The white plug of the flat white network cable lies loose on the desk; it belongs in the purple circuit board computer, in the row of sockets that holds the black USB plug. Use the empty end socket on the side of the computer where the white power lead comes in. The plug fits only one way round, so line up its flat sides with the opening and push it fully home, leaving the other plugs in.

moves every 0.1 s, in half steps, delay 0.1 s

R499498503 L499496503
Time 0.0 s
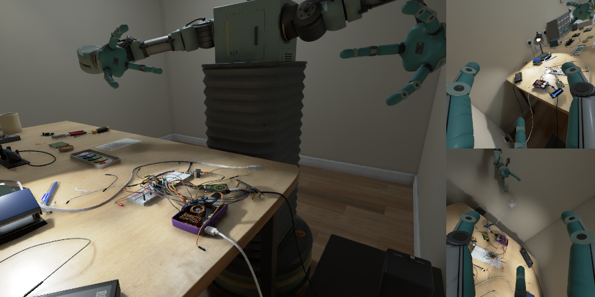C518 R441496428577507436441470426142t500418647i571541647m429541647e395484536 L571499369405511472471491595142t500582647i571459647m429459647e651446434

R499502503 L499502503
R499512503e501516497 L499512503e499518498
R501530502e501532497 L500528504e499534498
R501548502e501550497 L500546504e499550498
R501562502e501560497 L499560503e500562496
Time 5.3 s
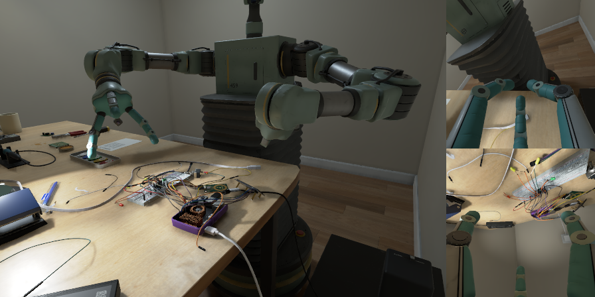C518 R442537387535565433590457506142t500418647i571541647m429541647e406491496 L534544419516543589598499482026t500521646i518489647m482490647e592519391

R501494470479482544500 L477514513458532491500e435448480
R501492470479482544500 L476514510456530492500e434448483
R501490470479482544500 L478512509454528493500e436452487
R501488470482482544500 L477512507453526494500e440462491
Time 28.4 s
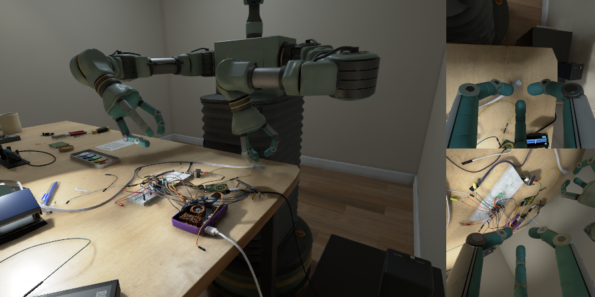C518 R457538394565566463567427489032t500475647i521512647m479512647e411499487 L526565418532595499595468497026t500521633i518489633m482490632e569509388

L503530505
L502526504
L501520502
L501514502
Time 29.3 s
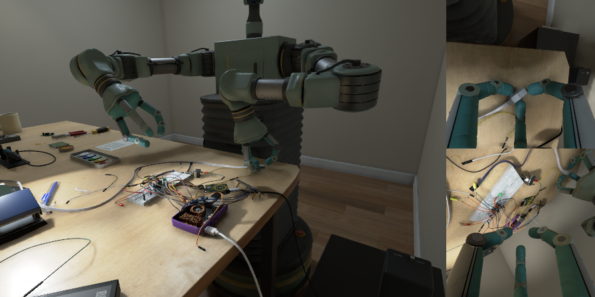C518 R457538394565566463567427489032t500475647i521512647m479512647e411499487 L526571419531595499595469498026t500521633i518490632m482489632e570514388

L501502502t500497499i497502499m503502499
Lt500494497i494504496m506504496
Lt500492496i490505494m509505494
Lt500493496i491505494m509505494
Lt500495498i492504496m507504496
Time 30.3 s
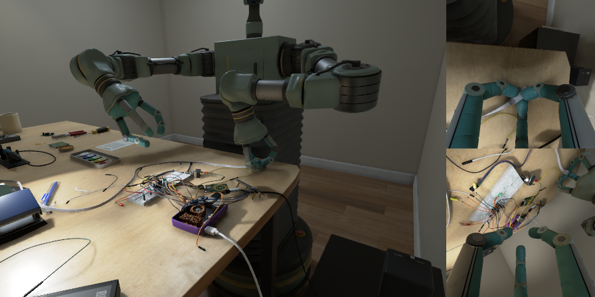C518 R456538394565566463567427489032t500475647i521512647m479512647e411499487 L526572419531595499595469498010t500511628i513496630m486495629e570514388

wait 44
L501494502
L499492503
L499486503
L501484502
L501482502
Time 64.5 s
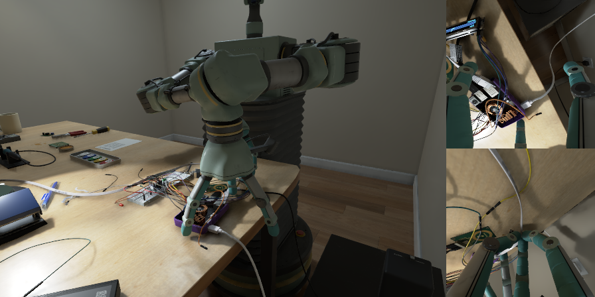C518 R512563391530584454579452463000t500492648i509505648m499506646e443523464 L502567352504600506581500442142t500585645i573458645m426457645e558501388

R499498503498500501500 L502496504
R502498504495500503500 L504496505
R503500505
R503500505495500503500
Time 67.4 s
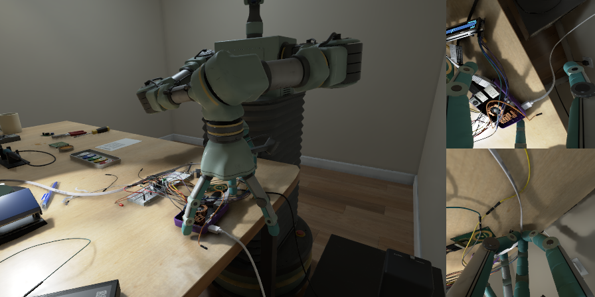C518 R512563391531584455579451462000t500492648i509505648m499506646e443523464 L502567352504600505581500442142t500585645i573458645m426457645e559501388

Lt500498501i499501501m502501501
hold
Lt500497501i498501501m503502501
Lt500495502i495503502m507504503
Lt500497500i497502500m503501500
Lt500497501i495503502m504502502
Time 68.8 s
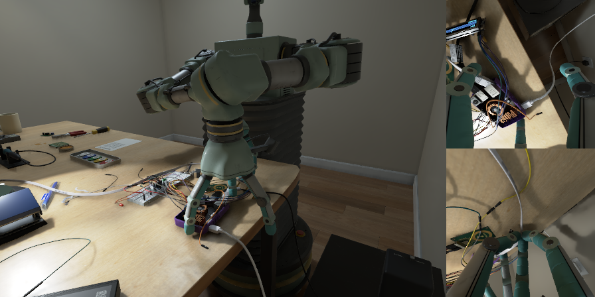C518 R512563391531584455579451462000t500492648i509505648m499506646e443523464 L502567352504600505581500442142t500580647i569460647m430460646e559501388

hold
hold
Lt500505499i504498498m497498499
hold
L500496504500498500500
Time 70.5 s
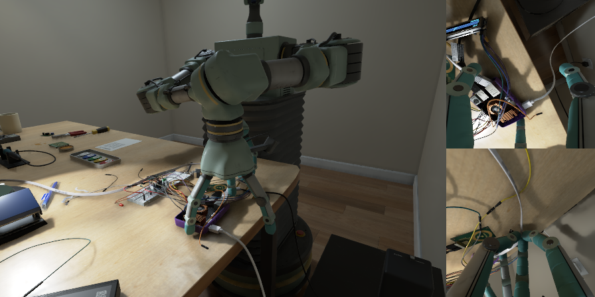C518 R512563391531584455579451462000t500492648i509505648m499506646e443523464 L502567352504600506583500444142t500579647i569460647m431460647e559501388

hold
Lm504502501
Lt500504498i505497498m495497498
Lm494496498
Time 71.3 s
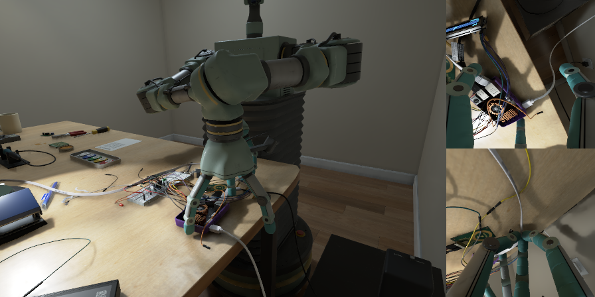C518 R512563391531584455579451462000t500492648i509505648m499506646e443523464 L502567352503600506582500443142t500579646i568460647m430460646e559501388

hold
hold
hold
hold
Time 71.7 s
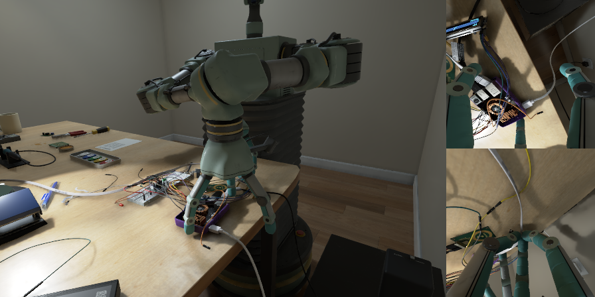C518 R512563391531584455579451462000t500492648i509505648m499506646e443523464 L502567352504600506582500443142t500579646i569460647m431460646e559501388

R500496504 Lt500502501i502499500m499499501
L502498504500502500500t500506499i505497498m496498499
R496496506500496500500 Lm496498499
R495496507500492500500 L503498501
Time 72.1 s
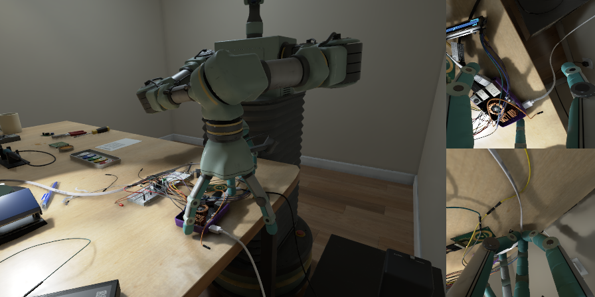C518 R512563391531584455579451463000t500492648i509505648m499506646e443523464 L502567352504600506582500443142t500584646i572458646m428458646e559501388

R489496510500486500500 L502498504t500501499
R483496511500480500500 L502498504499498498500
R478496510500476500500 L501498506501496497500
R478496510499476498500 L499496507
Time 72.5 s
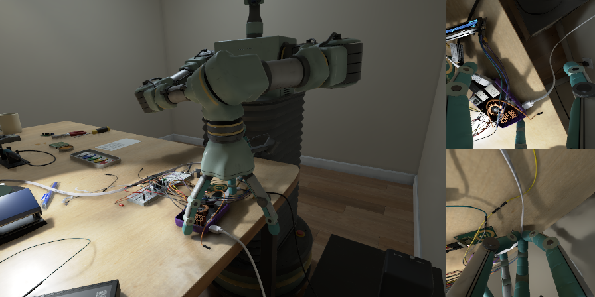C518 R511563392534584458582452469000t500492648i509505648m499506646e441523465 L503567352504600506582500443142t500585645i573458645m427458645e559501388

R482498509499478498500 L499494507502496499500
R486498507500484500500 L499494507500496500500
R492498506
R495498504 L500496504
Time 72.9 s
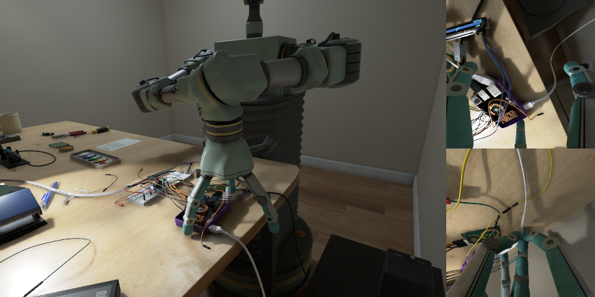C518 R508563393539584462584451478000t500492648i509505648m499506646e438523467 L502567353504600506583500445142t500585645i573458645m427458645e559501388

L499498503
hold
hold
hold
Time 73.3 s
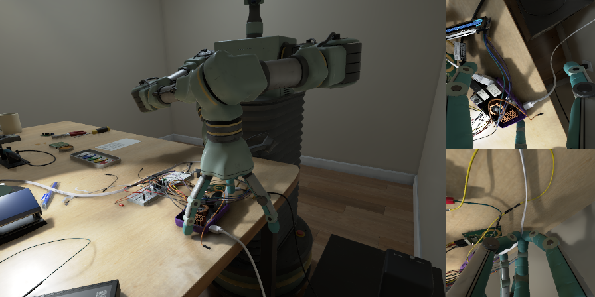C518 R507563393539584463585451479000t500492648i509505648m499506646e438523467 L502567353504600506584500445142t500585645i573458645m427458645e559501388

Lt500498501i499501501m501501501
hold
Lt500497501i497502501m502501501
L499496503t500494503i496502502m505503502
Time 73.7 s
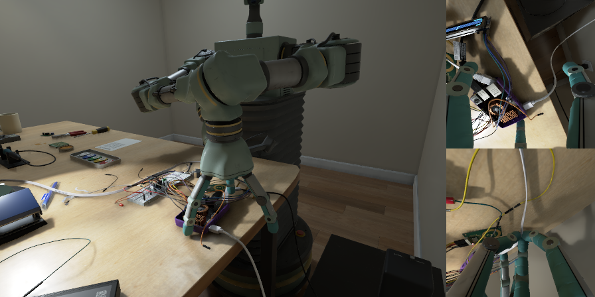C518 R507564393539584463585451479000t500492648i509505648m499506646e438523467 L502567353504600506584500445142t500584646i573458646m427458646e559501388

Lt500497501i497501501m503502501
Lt500497501i496502502m505503502
Lt500497501i494503502m507504502
R500496500 Li495503502
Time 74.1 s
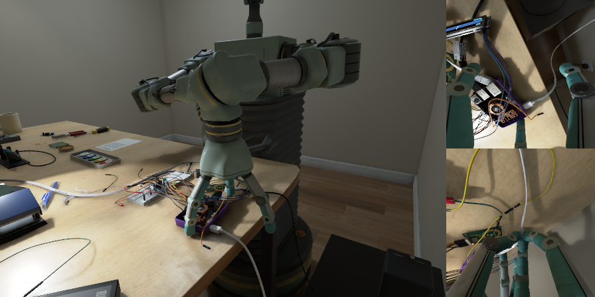C518 R507564393539584463585451479000t500492648i509505648m499506646e438523467 L502567353504600506584500445142t500579647i569460647m431461647e558501388

Lt500497501i496502502
L500496504i498502501m504502501
Li498501501
Lt500499500i498501500m504501501
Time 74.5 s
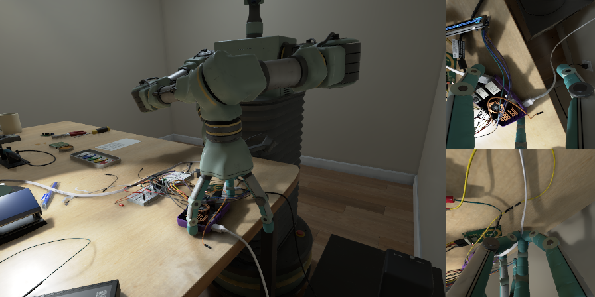C518 R508563393539584463585451479000t500492648i509505648m499506645e438523467 L502567353504600506584500445134t500575649i565463649m435463648e558501388

Lt500499500i498501500m504501501
Lt500503498i504497497m496497498
Li506496496
Lm495496497
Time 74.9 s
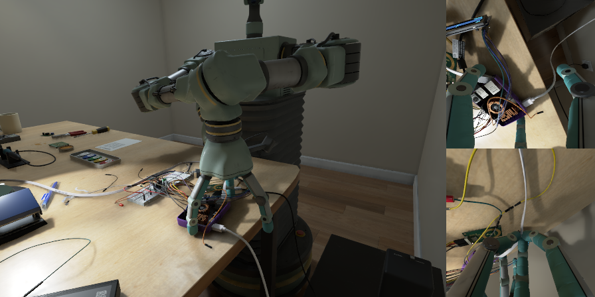C518 R508563393539584463585451479000t500492648i509505648m499506645e438523467 L502567353504600506584500445135t500576648i565463648m434463648e558501388

Li502499499m498498499
hold
Lm501500501
hold
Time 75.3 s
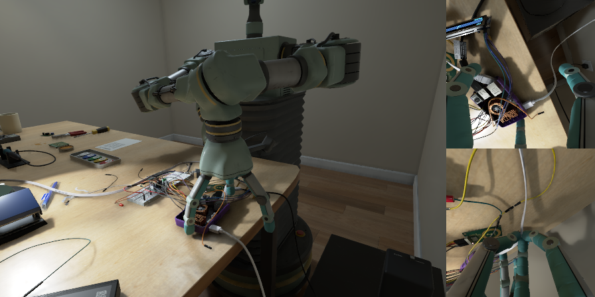C518 R507563393539584463585451479000t500492648i509505648m499506646e438523467 L502567353504600506584500445142t500578647i569461646m431460646e558501388

hold
R500496504 L503494501502502499500t500504500i503498500m498499500
R501494506 L502492499501504497500m497498500
R505492506500504500500 L501486497501504488500
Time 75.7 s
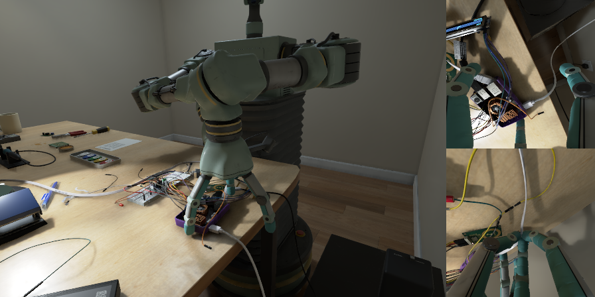C518 R508563393539584463585451479000t500492648i509505648m499506646e438523467 L502567353504600507584500445142t500581646i570460646m430459647e558501388

R508492503500508500500 L497480499498504479500i500500501m501500500
R515492499500518500500 L494474501495502467500t500499500
R522494496500526500500 L490472503490502461500t500497500i497501500m503502500
R528496493500536500500 L487474504484502457500t500495502i495503502m505503502
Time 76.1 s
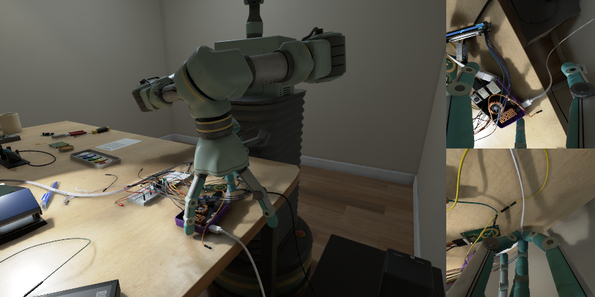C518 R509563393537584461584452474000t500492648i509505648m499506646e438523466 L502564352516599506582490443142t500582646i572459647m430459647e551498389

R529498491500540500500 L487476504479502457500t500498500i497501500m502501500
R530498488500542500500 L486480507477502458500t500497501i497502501m504502501
R528498484500542500500e541494478 L486482507475502459500t500499499i499500499m500500499
R526498485500538500500 L486484507475502463500t500498501i498502501m502502501
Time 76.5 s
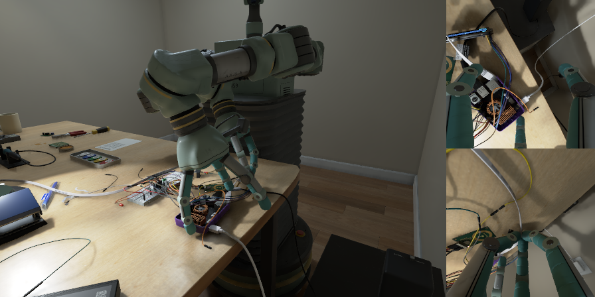C518 R514563390526585453575452455000t500492648i509505648m499506646e445523463 L500561352541591494575463445138t500577647i566461648m434462648e533495396

R520498486500532500500 L488486508477502467500t500500499i501500499m499500499
R515500490500522500500 L493490508481502474500t500498501i497502501m504502501
R510500493498514501500 L495494509487502482500t500501499i502499499m498499499
R504498498498508501500 L498494505492502488500i501499499m498499499
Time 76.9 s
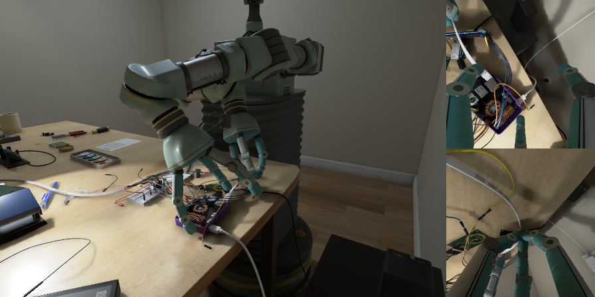C518 R516563388520585450568452445000t500492648i509505648m499506646e449522460 L499559352554583485568447449135t500576647i565463648m435463648e525495401

R502498499
hold
hold
L503498505
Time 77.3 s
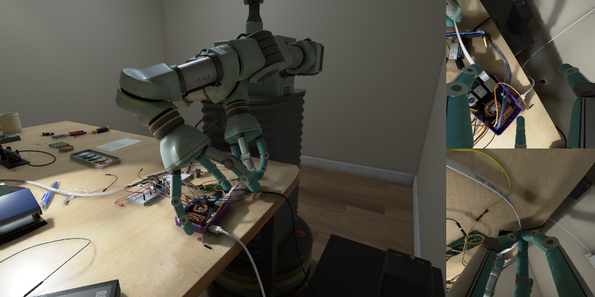C518 R516563387518584449567452443000t500492648i509505648m499506646e451522460 L499559352557580483565443450139t500577647i567461647m433461647e522496403

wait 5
L503496505
hold
L503496507
hold
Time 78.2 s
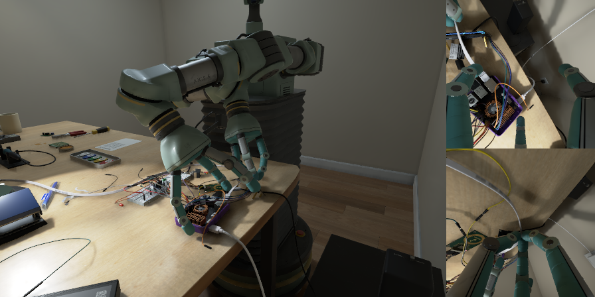C518 R517563387518584449567452443000t500492648i509505648m499506646e451522460 L499559352557580483565443450139t500577647i567461647m433461647e522496403

L503496505
hold
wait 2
L504500505496500502500
L505502506494502505500
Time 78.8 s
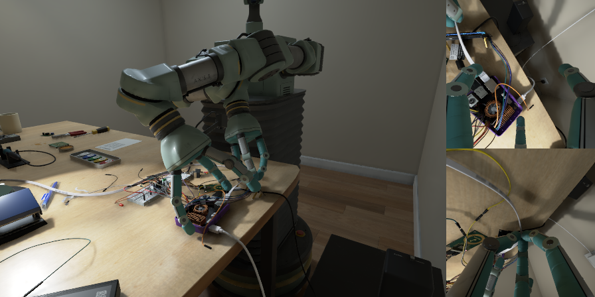C518 R517563387518584449567452443000t500492648i509505648m499506646e451522460 L499559352557580483565443450139t500577647i567461647m433461647e522496402

L505502506492502506500
R499496503 L505502506492502506500
L503502505492502506500
L503502505494500505500
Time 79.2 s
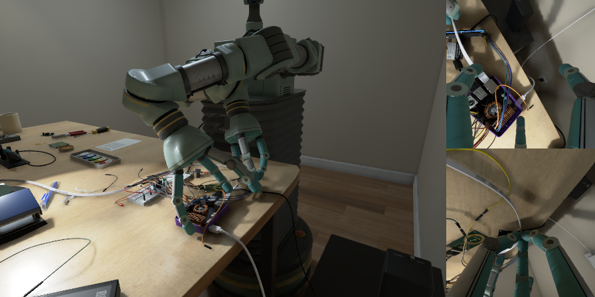C518 R517563387518584449567452443000t500492648i509505648m499506646e451522460 L499560353555581479566443451139t500577647i567461647m433461647e526494400

L503500505493500503500
L503500505493500503500
R498496501
hold
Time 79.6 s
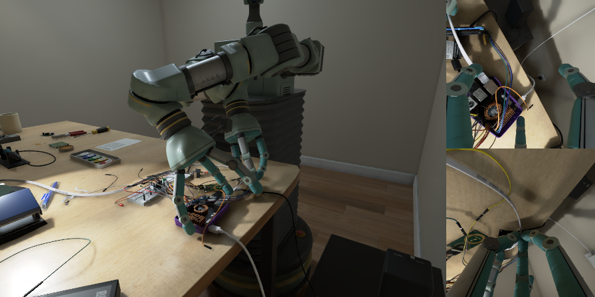C518 R516563387518584449567452443000t500492648i509505648m499506646e451522460 L499561353553582476568443453139t500577647i567462646m433461647e530494398

L502498504
hold
L502498504
hold
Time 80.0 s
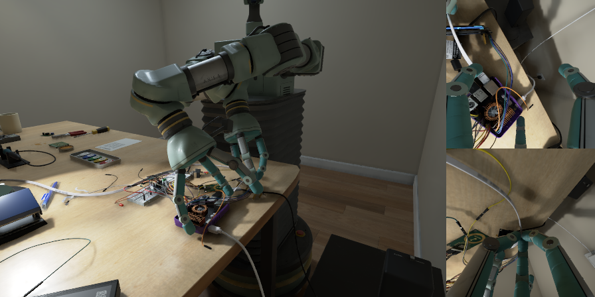C518 R516563387518584449567452443000t500492648i509505648m499506646e451522460 L499561353552582475568443454139t500577647i567462646m433461647e530494397

hold
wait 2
L499498503
L499498503498500501500i499499501
hold
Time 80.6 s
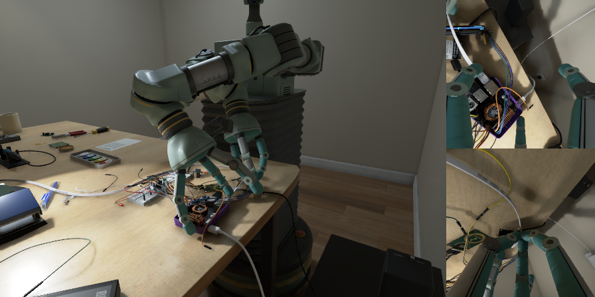C518 R516563387518584449567452443000t500492648i509505648m499506646e451521460 L499561353552582475568443454139t500577647i567462646m433461647e530494397

hold
hold
L501498502
Li498499500
hold
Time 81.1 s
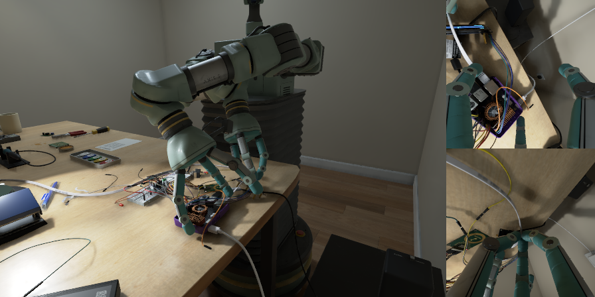C518 R516563387518584449567452443000t500492648i509505648m499506646e451522460 L499561353552582475568443454139t500578646i568461647m433461647e530494397

R500498500 L502500504498498501500
Li498499500
hold
hold
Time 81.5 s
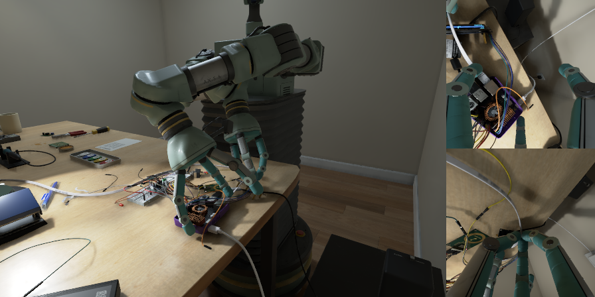C518 R516563387518584449567452443000t500492648i509505648m499506646e451522460 L499561353552582475568443455139t500578646i568461647m433461647e531494397

R499496503 L501498502498500501500t500499500m501500500
Lt500495501i494503502m506503502
L499498503496500500500t500491502i488507503m512507503
Lt500486503i480510504m518511504
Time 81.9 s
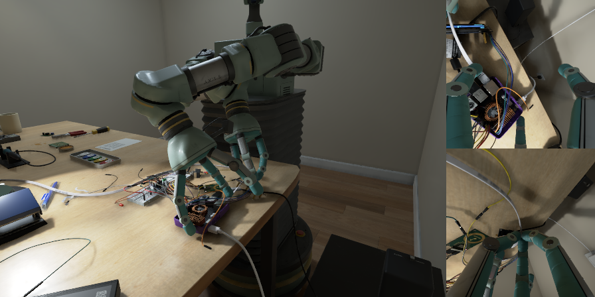C518 R516563387518584449567452443000t500492648i509505648m499506645e451522460 L499561353551582475569443455137t500576647i567462647m434462647e531494397

L500500504t500487502i481509503m518510503
Lt500491501i481508503m518508502
Lt500495500
Lt500513497i501495498m496493497
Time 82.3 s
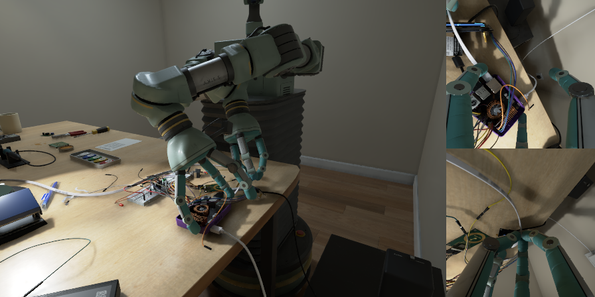C518 R516563387518584449567452443000t500492648i509505648m499506646e451521460 L499562353552582474569442456118t500561649i564469648m439469649e531494397

Li501494498m495492497
Li501493498m495491497
Li500493498m498495498
Li499494499m501499500
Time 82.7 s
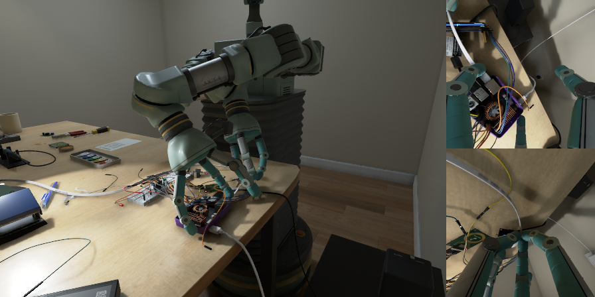C518 R516563387518584449567452443000t500492648i509505648m499506646e451521460 L499562353552582474569442456133t500573647i566465646m434462646e531494397

Lm502502501
Li498495500
Lt500498500i496496500m502502501
Li495497500
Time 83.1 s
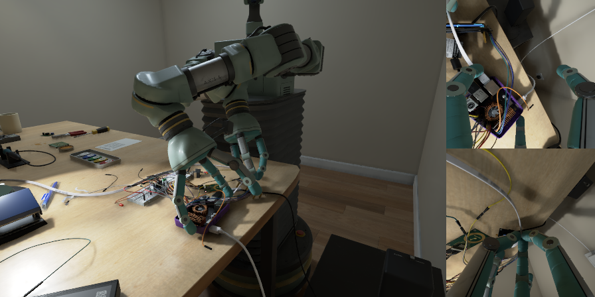C518 R516563387518584449567452443000t500492648i509505648m499506646e451521460 L499561353552582474568442455134t500574646i566463646m436463646e531494397

Lt500497500i496499501m503502500
L497498504498500501500t500495501i489505503m509505502
Lt500487502i478512504m520511503
Lt500479502i466518502m531517502
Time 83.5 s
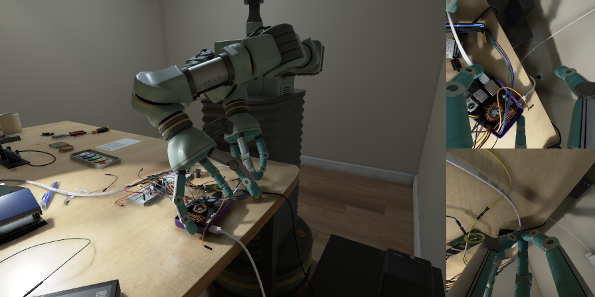C518 R516563387518584449567452443000t500492648i509505648m499506646e451522460 L499562353551582474568443455128t500569647i565464646m437465646e531494397

Lt500480501i464518501m534517501
Lt500489501i466513501m532512501
L502496504t500519498i497492500m501490499
Li497489499m501487499
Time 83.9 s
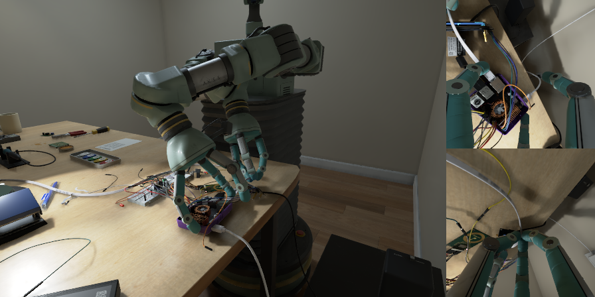C518 R516563387518584449567452443000t500492648i509505648m499506645e451521460 L499562353551582474569443455109t500549649i564473647m437475647e531494397

Li496489499m502487499
Lm503494500
Li494495500m504497500
Lm504499500
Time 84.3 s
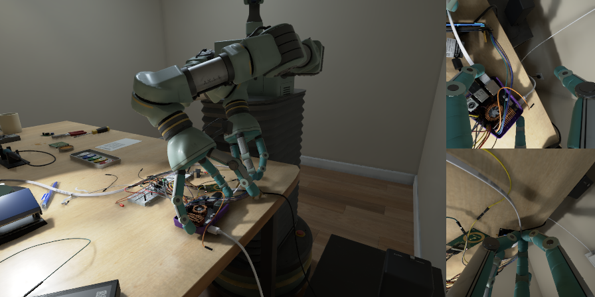C518 R516563387518584449567452443000t500492648i509505648m499506646e451521460 L499561353551582474569442455131t500570647i565464646m436462646e531494397

Li493497501m505500501
Li492498502m505501501
Li491498502m506502501
hold
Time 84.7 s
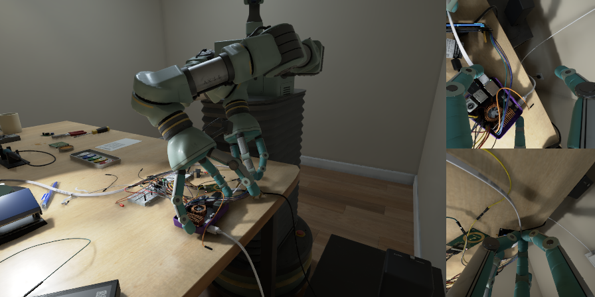C518 R516563387518584449567452443000t500492648i509505648m499506646e451521460 L499561353551582474569443455131t500571647i565463645m436461645e531494397

Li490498502m507503502
Li489499502m507503502
hold
Li488499502m508503502
Lt500501500i490499502
